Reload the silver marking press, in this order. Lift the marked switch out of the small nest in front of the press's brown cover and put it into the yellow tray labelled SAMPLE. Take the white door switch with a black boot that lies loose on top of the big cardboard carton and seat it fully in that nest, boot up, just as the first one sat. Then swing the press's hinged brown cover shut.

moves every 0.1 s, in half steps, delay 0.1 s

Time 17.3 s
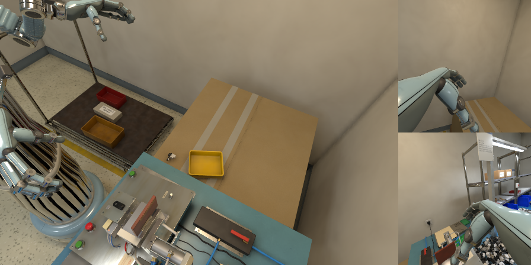C553 R431617313574566515530489405108t516523626i525655627m507655627r489656622l472656603e337634304 L440610444566565463442513419108t516477626i525345627m506345627r489344622l472344603e341635466

hold
Ri499500500m500498500
Ri497500500m499478502r500488503l500497502
Ri494500500m498444491r499453501l502470515
Ri493500500m500427472r500421478l507429508
Ri494500500m502439455r501424450l509412473
Rr501455452l505439449
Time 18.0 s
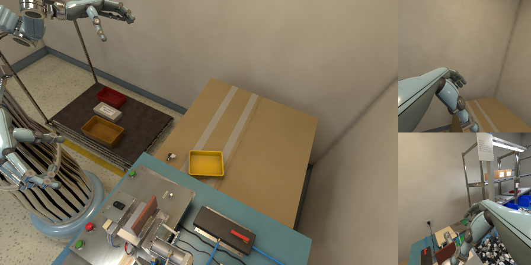C553 R431617313574566516530489405079t516522626i517655627m506580602r488578603l478585611e337634304 L440610444566565463442513419108t516477626i525345627m506345627r489344622l472344603e341635466

Rr502486471l502476457
Rm500497494r501498495l500498479
Rr501499497l501499492
Rl501500494
Rt500501500i500498500m500500499
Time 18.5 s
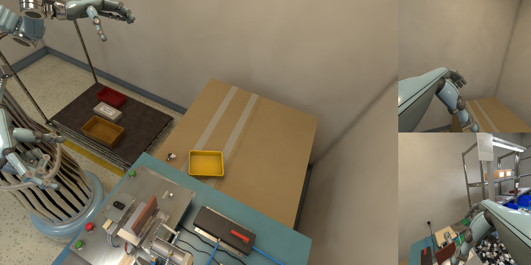C553 R431617313574566516530489405073t516523626i516655627m507569582r490563573l479561564e337634304 L440610444566565463442513419108t516477626i525345627m507345627r489344622l472344603e341635466

R502496500498498500500t500508501i500488500
R508492498496496501500t500510502i500488500
R518484498490490502500t500511500i500488500
R528476496484484501500t500511500i500488500
R536468495480478502500t500511500i500488500
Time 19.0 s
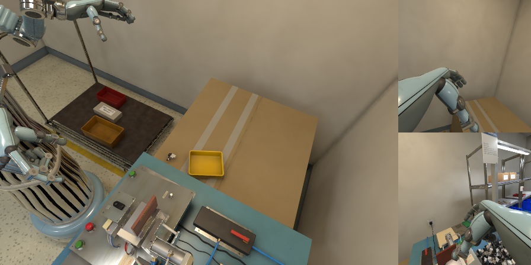C553 R435614313572568516537482409052t516536627i516639627m507569581r491563572l479561563e339631301 L440610445566565463442513419108t516477626i525345627m506345627r489344622l472344603e341635466

R540462496476476505500t500507500i500488500
R540462496474474503500i500488500e511452455
R538464496474474503500t500504498i500488500e505450454
R532466498476474503500t500508500i500488500e500452459
R525468501476474503500t500512500i500495500e493454463 L498498500
